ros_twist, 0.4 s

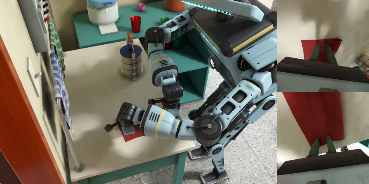R 404 129 149, -1 -16 -99, -3 -99 16, 24. L 611 130 154, -1 -42 -91, -2 -91 42, 24. Base. Camera 751 924 1145, -18 -70 -69, -96 28 -3

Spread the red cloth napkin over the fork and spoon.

right_twist: {linear: {x: 0.001, y: 0.013, z: 0.033}, angular: {x: 0.00, y: 0.00, z: 0.00}}
right_gripper: {position: 0.024}
left_twist: {linear: {x: -0.001, y: 0.028, z: 0.049}, angular: {x: 0.00, y: 0.00, z: 0.00}}
left_gripper: {position: 0.024}
cmd_vel: {linear: {x: 0.000, y: 0.000}, angular: {z: 0.000}}
